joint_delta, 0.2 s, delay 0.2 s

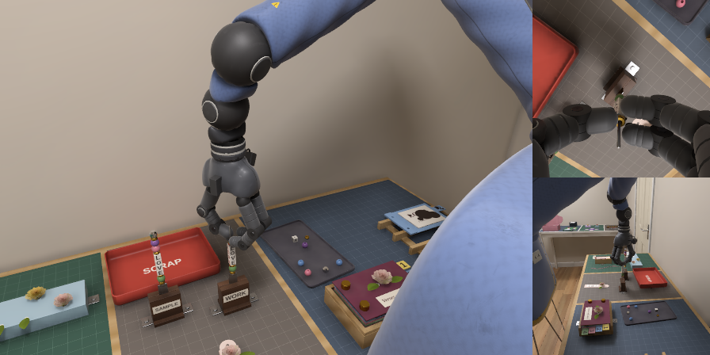R joints 127 10 -109 122 -60 25 -9, 537 100 165, 0 0 -100, -85 -52 0, 2, tips 0 -15 159, 15 8 158, -15 12 161. Torso joints 598. Camera -28 330 609, 78 -42 -46, -48 -88 -1

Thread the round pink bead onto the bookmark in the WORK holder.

R500500500500500500500514t500494500i500509501m500507500
